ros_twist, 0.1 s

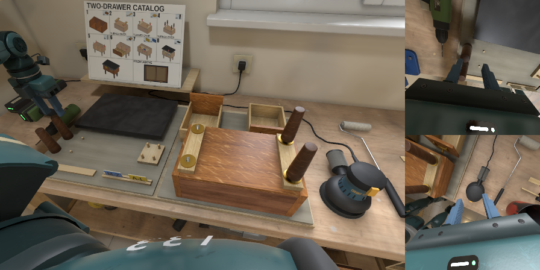R 534 -225 311, 18 24 -95, 79 -61 -1, 44. L 329 693 157, 0 0 -100, 26 -97 0, 44. Base. Head 26 45. Camera 102 36 540, 63 31 -71, 44 -90 0

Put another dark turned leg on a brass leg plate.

right_twist: {linear: {x: 0.000, y: 0.000, z: 0.000}, angular: {x: 0.00, y: 0.00, z: 0.00}}
right_gripper: {position: 0.044}
left_twist: {linear: {x: -0.002, y: 0.034, z: -0.008}, angular: {x: 0.00, y: 0.00, z: 0.00}}
left_gripper: {position: 0.044}
cmd_vel: {linear: {x: 0.000, y: 0.000}, angular: {z: 0.00}}
head: {pan: 0.00, tilt: 0.00}
